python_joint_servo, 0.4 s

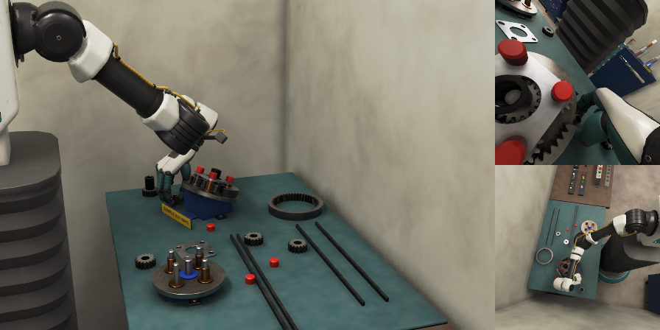R joints 6 46 78 80 -109 -119, 288 -446 869, -2 4 -100, -43 90 4, 22, tips 14 29 124, 24 65 125, 7 66 125, -10 40 66, -22 39 59. Torso joints 459. Base. Camera -1234 -164 1491, 90 -29 -33, -31 -95 -1
arm.servo_j([0.104, 0.811, 1.369, 1.396, -1.904, -2.069])
arm.gripper.move(0.022)
arm.move_thumb(0.014, 0.029, 0.124)
arm.move_index(0.024, 0.065, 0.125)
arm.move_middle(0.007, 0.066, 0.125)
arm.move_ring(-0.010, 0.040, 0.066)
arm.move_little(-0.022, 0.039, 0.059)
torso.move(0.459)
base.move(0.000, 0.000, 0.000)

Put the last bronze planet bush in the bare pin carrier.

arm.servo_j([0.102, 0.814, 1.372, 1.400, -1.903, -2.067])
arm.gripper.move(0.014)
arm.move_thumb(0.015, 0.033, 0.124)
arm.move_index(0.024, 0.062, 0.125)
arm.move_middle(0.007, 0.061, 0.125)
arm.move_ring(-0.010, 0.040, 0.065)
arm.move_little(-0.021, 0.039, 0.059)
